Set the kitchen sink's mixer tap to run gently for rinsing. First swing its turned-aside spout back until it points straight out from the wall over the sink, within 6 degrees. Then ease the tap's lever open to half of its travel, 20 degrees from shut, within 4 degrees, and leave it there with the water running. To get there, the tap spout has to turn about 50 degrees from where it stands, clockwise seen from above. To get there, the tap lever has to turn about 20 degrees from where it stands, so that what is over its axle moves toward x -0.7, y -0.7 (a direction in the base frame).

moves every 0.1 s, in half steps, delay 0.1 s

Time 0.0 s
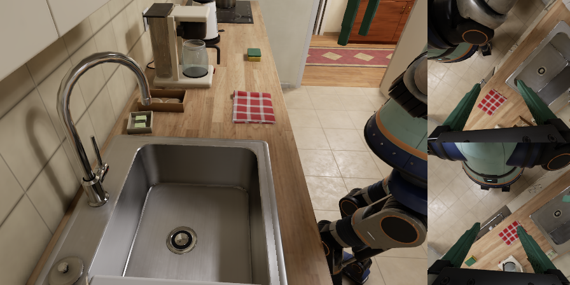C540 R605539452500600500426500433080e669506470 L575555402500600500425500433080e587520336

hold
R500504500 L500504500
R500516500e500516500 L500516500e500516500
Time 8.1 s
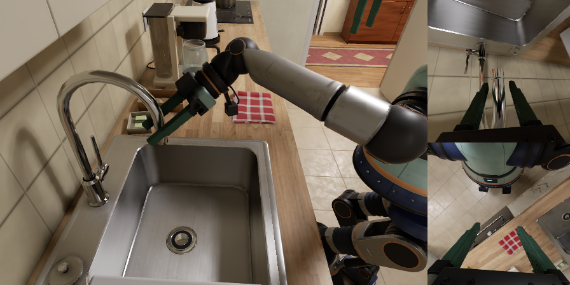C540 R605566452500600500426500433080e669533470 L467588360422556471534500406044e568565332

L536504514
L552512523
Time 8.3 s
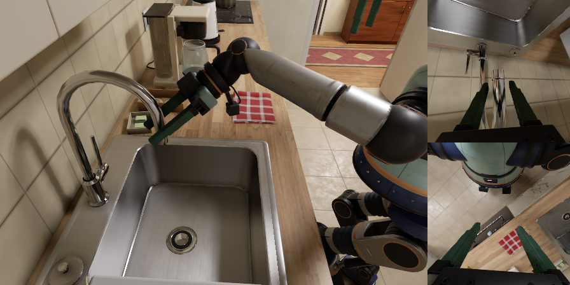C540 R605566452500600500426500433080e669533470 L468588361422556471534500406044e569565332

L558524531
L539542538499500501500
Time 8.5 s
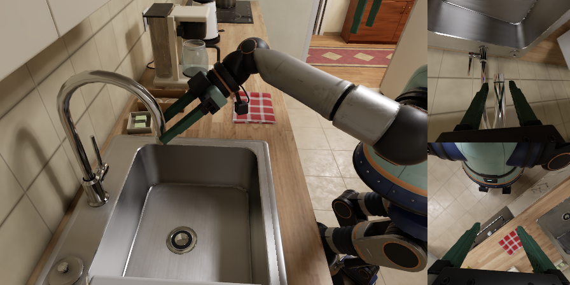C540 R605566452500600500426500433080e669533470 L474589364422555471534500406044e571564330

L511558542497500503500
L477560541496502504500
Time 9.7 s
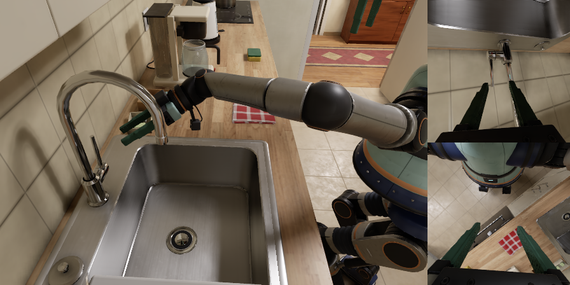C540 R605566452500600500426500433080e669533470 L443607383415542469531493405044e549568357

L455496508
L475496504
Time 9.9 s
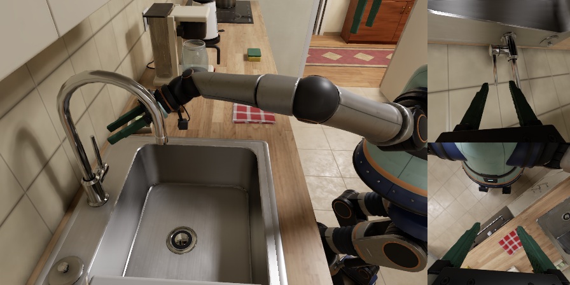C540 R605566452500600500426500433080e669533470 L436607384415542469531493405044e546569363

hold
hold
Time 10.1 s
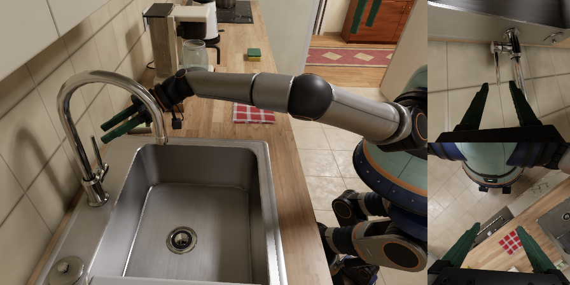C540 R605566452500600500426500433080e669533470 L433607384414542470530493405044e545569366

hold
L484508494500500500490
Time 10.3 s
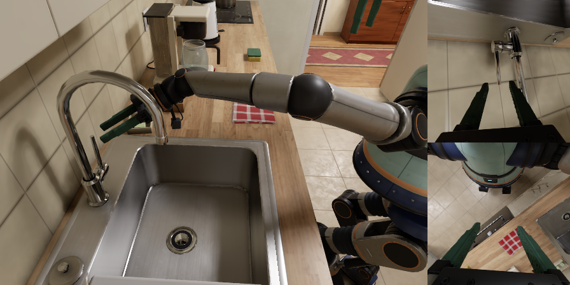C540 R605566452500600500426500433080e669533470 L433606384414542470530493405044e545569366

L470518489500500500478
L460524485
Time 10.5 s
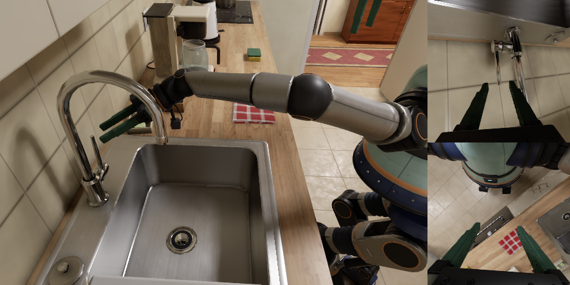C540 R605566452500600500426500433080e669533470 L431607384414542470530493405042e544570367

L457524485500498500500
L461520486
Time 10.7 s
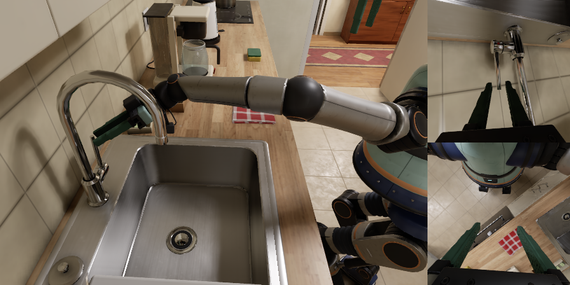C540 R605566452500600500426500433080e669533470 L427610382414542470530493405024e543573370

L470516492
L483508495
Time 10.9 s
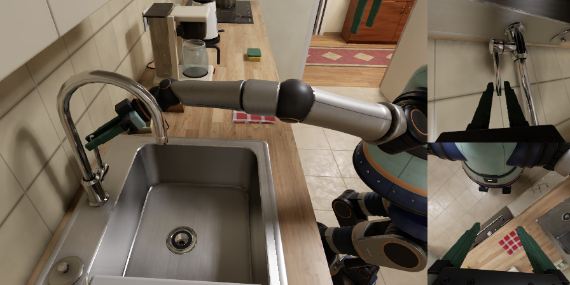C540 R605566452500600500426500433080e669533470 L423612380415542469531493405022e540577375

hold
hold
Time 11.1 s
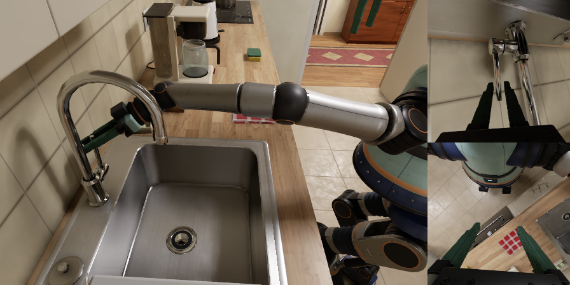C540 R605566452500600500426500433080e669533470 L420613380415542469531493405022e539580377

L500500500500500500478
hold
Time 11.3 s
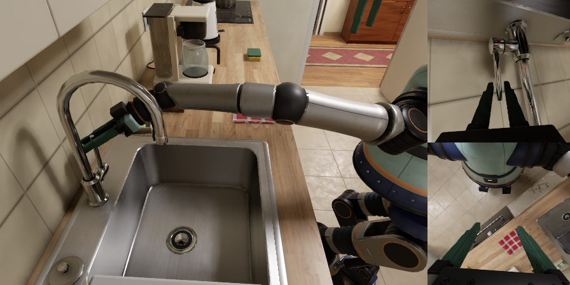C540 R605566452500600500426500433080e669533470 L420613380415542469531493405022e539580377

hold
hold
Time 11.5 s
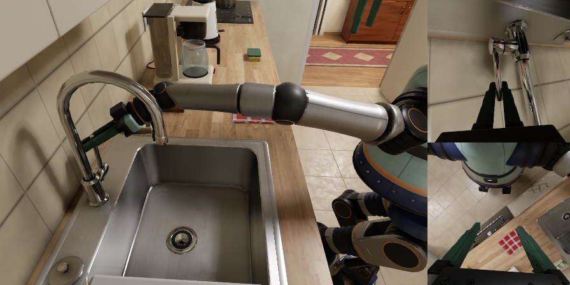C540 R605566452500600500426500433080e669533470 L420613380415542469531493405011e539580377

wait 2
L500500500499500501500
L503498500499500504500
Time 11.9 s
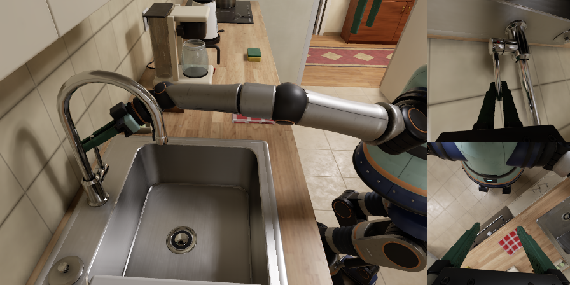C540 R605566452500600500426500433080e669533470 L420613380415542469531493405011e539580377

L506498500500500508500
L508496500501500514500
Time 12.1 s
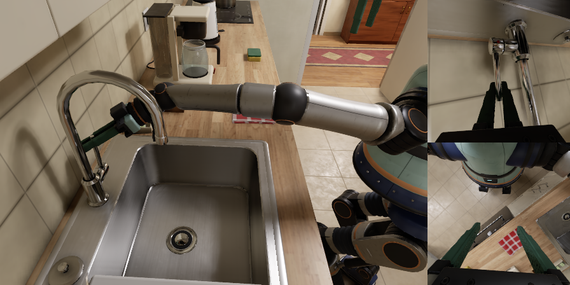C540 R605566452500600500426500433080e669533470 L421613380414540469531493405011e540579376

L513496498500500518500
L513496498501500520500e507492471
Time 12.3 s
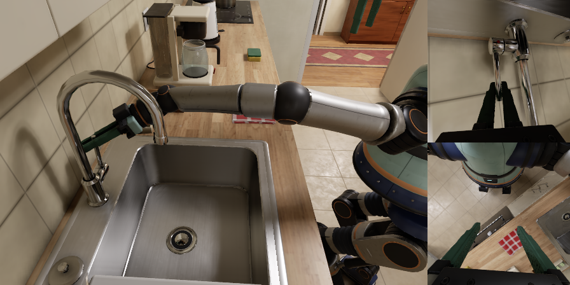C540 R605566452501600500426500433080e669533470 L422613380412535469531495405011e541577373

L515496498502500521500
L515496498502500521500
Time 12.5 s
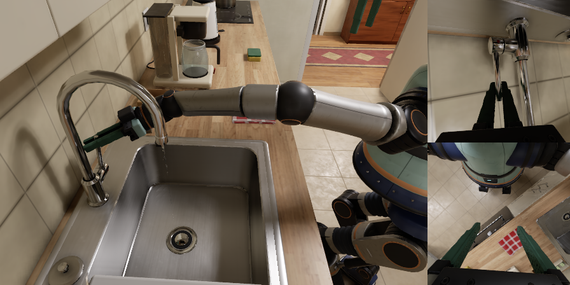C540 R605566452501600500426500433080e669533470 L423613380410530469531497405011e541577372

L514496496502500521500
L514498496501500520500
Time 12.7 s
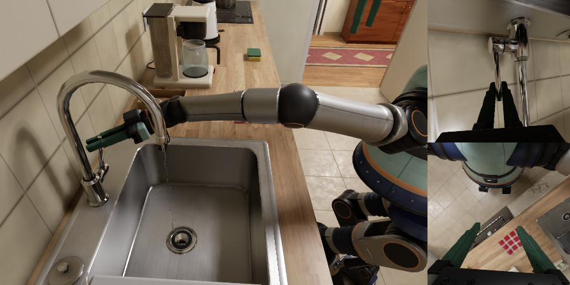C540 R605566452501600500426500433080e669533470 L424612380407522470531500405011e542576369

L513498498502500518500
L510498498504500514500
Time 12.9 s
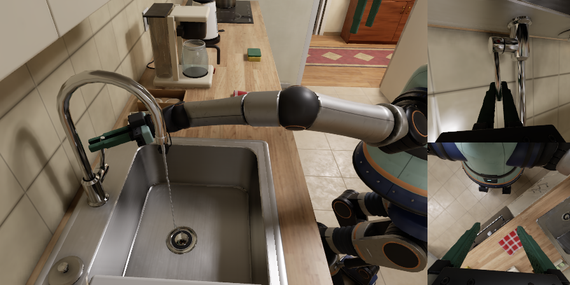C540 R605566452501600500426500433080e669533470 L426612379406515470531503405011e542577367

L507498498502500510500
L504498498502500507500
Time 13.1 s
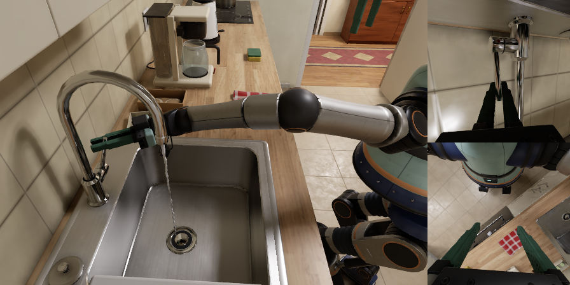C540 R605566452501600500426500433080e669533470 L427612379405510470531505405011e542577367

hold
hold
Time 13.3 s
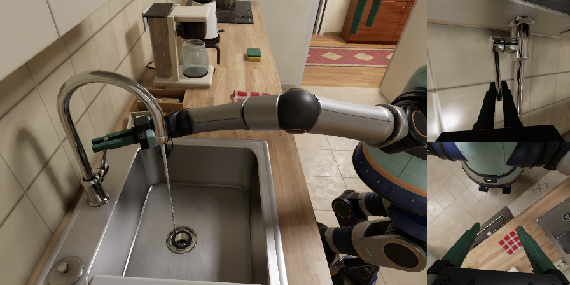C540 R605566452501600500426500433080e669533470 L427612379405508470531506405011e542578366

L501498499501500501515
hold
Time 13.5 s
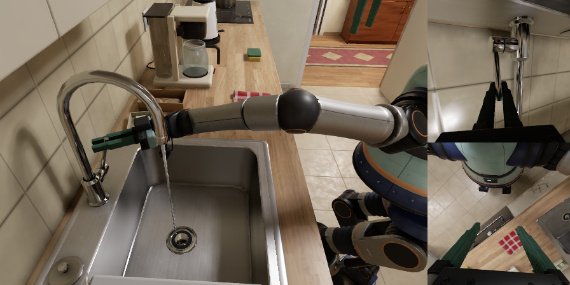C540 R605566452501600500426500433080e669533470 L427612379405508470531506405011e542578366

hold
hold
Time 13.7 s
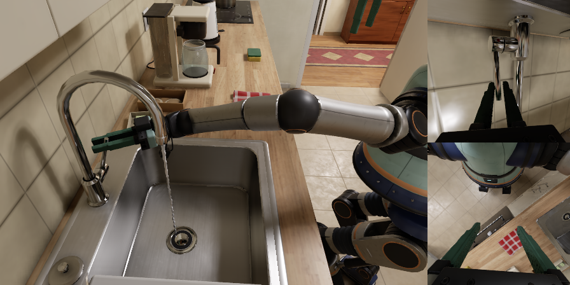C540 R605566452500600500426500433080e669533470 L428612379405508469531506405026e542578366

L501502501500502500524
L516500506
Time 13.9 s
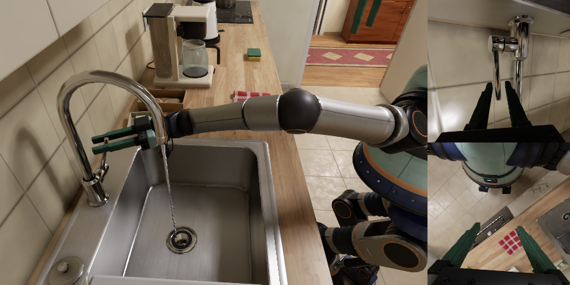C540 R605566452500600500426500433080e669533470 L428612379405508470531507405026e542578366

L533496511499500499500
L551492519
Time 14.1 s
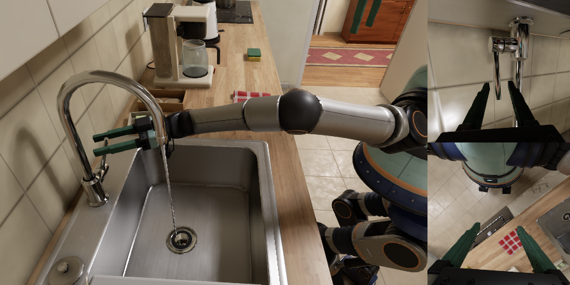C540 R605566452500600500426500433080e669533470 L429612380405508470530506405044e542577365

L565490526
L572488533
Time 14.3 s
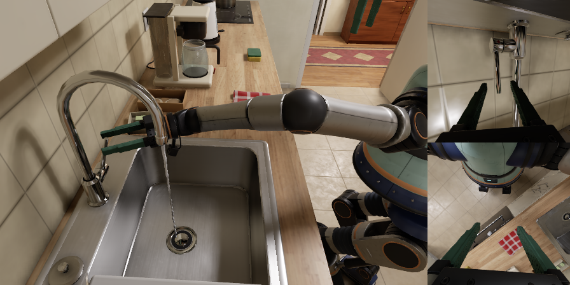C540 R605566452500600500426500433080e669533470 L434611382405508470530506405050e544575362

L576486539
L569484540
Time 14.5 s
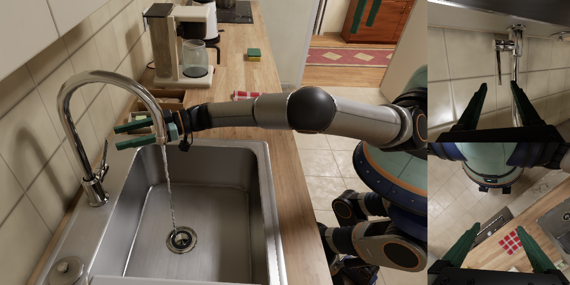C540 R605566452501600500426500433080e669533470 L442610385405508470530506405050e546572359

L560484538500498500500
L547486532
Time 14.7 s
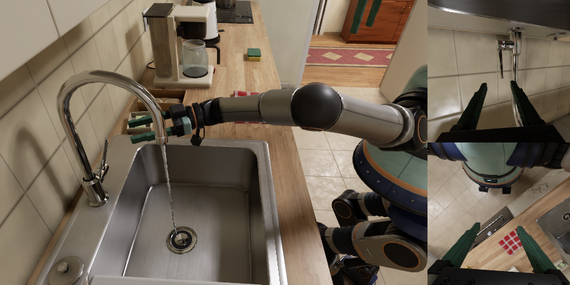C540 R605566452501600500426500433080e669533470 L452608391405508470530506405050e548568359

L531490523
L516494512
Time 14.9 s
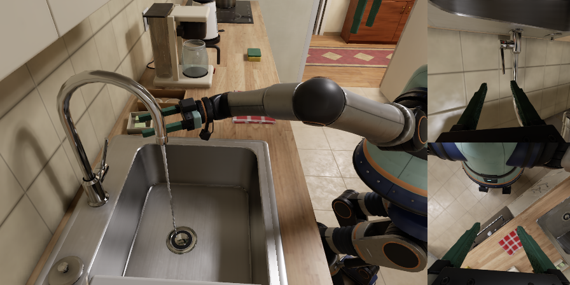C540 R605566452500600500426500433080e669533470 L455607393405508470531506405050e548567359

hold
hold
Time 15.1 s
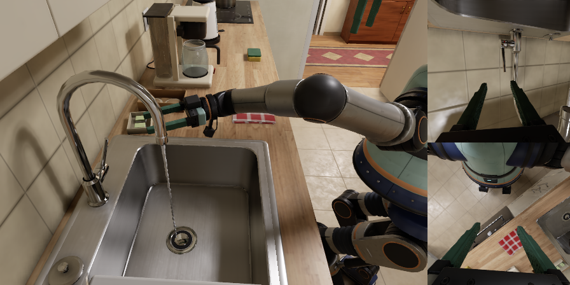C540 R605566452500600500426500433080e669533470 L458606395405508470531506405050e548566360

L500500500
hold
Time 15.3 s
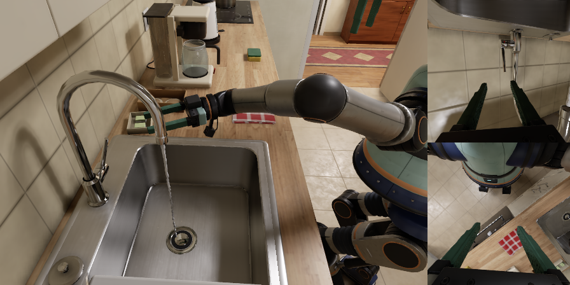C540 R605566452500600500426500433080e669533470 L458606395405508470531506405050e548566360

hold
hold
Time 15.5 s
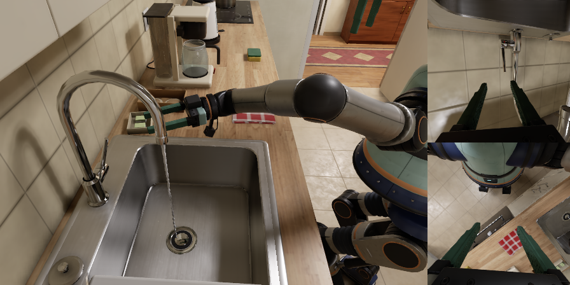C540 R605566452500600500426500433080e669533470 L458606395405508470531506405050e548566360

hold
hold
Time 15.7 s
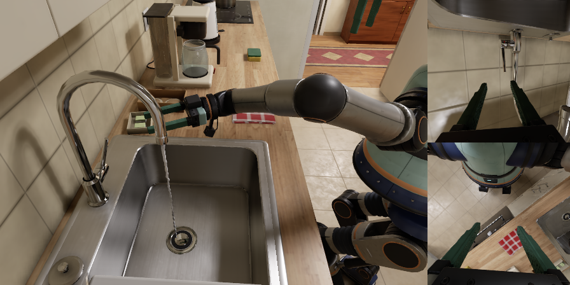C540 R605566452500600500426500433080e669533470 L458606395405508470531506405050e548566360

hold
hold
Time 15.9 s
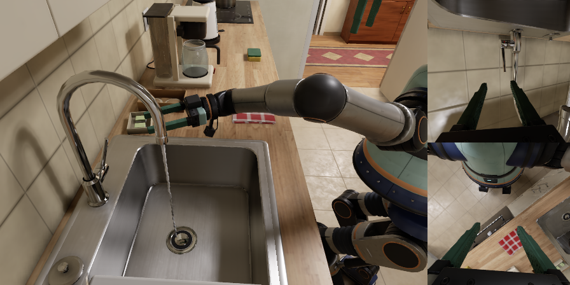C540 R605566452500600500426500433080e669533470 L458606395405508470531506405050e548566360

hold
hold
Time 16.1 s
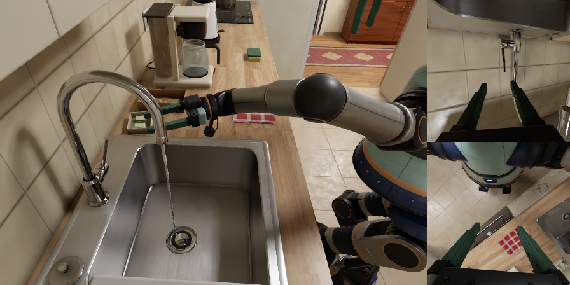C540 R605566452500600500426500433080e669533470 L458606395405508470531506405050e548566360

hold
hold
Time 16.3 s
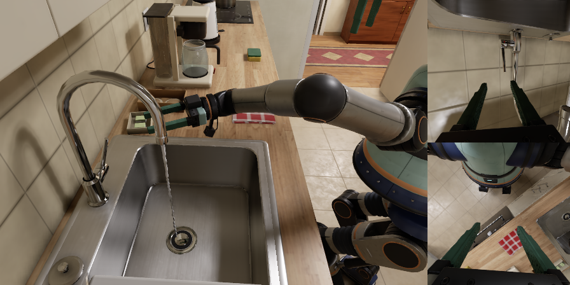C540 R605566452500600500426500433080e669533470 L458606395405508470531506405050e548566360

hold
hold
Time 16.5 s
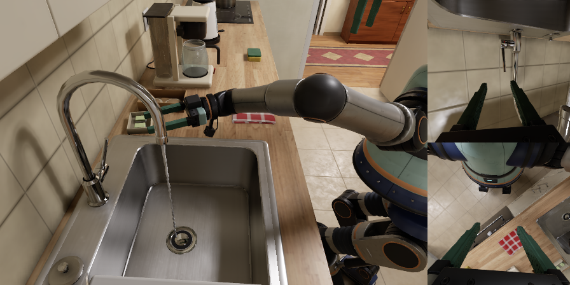C540 R605566452500600500426500433080e669533470 L458606395405508470531506405050e548566360

done
